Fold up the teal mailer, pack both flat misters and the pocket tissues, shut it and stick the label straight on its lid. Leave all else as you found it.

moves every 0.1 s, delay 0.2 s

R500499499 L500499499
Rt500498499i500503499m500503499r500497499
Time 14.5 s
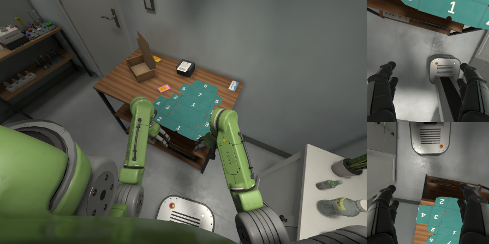C558 R534665316500600500403500526126t518426647i518574647m482574647r482426647e551617242 L463671334500600500597500474126t518574647i518426647m482426647r482574647e458627259 E516557

Rt500490495i500510495m500510495r500490495
Rt500481488i500520489m500520489r500480489
Rt500476483i500524484m500524484r500476484
Rt500481485i500519486m500519486r500481486
Rt500491491
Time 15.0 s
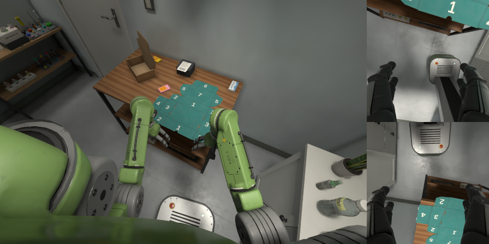C558 R534665316500600500404500526126t518412638i518588640m482588640r482412640e551617242 L463671334500600500597500474126t518574647i518426647m482426647r482574647e458627259 E516557

Rt500498497
hold
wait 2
Re500499500 Le500506501
hold
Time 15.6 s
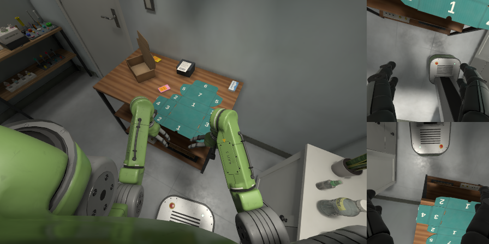C558 R534665316500600500404500526126t518399627i518601629m482601629r482399629e551617242 L463671334500600500597500474126t518574647i518426647m482426647r482574647e458627259 E516557

hold
R500499499
hold
hold
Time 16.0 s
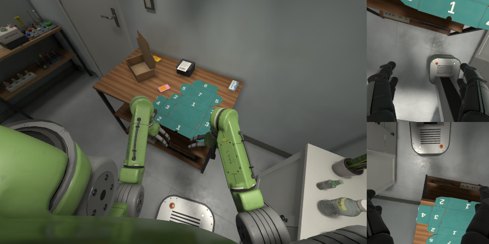C558 R534664316500600500404500526126t518399627i518601629m482601629r482399629e551616242 L463670334500600500597500474126t518574647i518426647m482426647r482574647e458628260 E516557

B500501500
B503506497
B508515493
B515526488
B520536484
B525545480
